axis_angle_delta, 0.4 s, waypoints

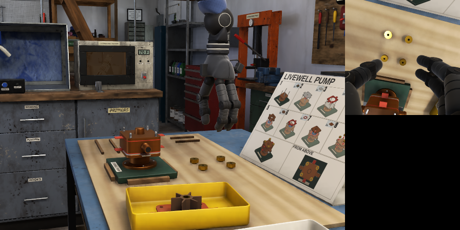R 764 -41 142, 0 0 -100, -3 -100 0, 67, tips 0 -52 177, 15 38 178, -15 38 178. Base. Camera 152 -927 331, 47 87 -16, 88 -47 1

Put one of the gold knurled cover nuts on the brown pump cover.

position: 4.1 -1.2 -5.7; rotation: 0.00 -0.01 1.00 34.2; gripper: 3.9; thumb: 0.0 1.9 0.0; index: 0.0 -1.1 0.0; middle: 0.0 -1.1 0.0
base: 0.0 0.0 0.0
